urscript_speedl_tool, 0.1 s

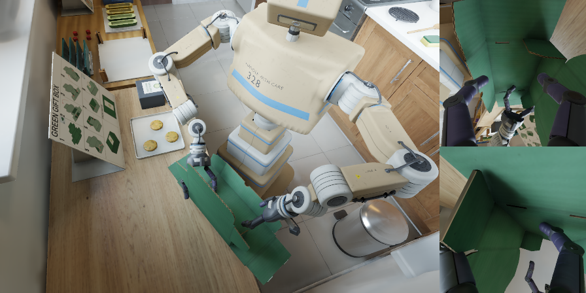R -11 828 363, 9 57 -82, 91 28 29, 85, tips 0 -51 146, 0 50 146. L 166 752 265, -37 91 18, -68 -14 -72, 78, tips 0 48 146, 0 -47 147. Base. Camera 1608, 6 82 57, 100 -7 0

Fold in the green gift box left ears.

speedl(in_tool([0.000, 0.000, 0.000, 0.00, 0.00, 0.00]), a=5) # right
rq_move(69) # right
set_thumb([0.000, 0.000, 0.000]) # right
set_index([0.000, 0.000, 0.000]) # right
speedl(in_tool([0.100, -0.042, -0.055, 0.39, 0.43, 0.23]), a=5) # left
rq_move(97) # left
set_thumb([0.000, 0.000, 0.000]) # left
set_index([0.000, 0.000, 0.000]) # left
set_base([0.000, 0.000, 0.00])
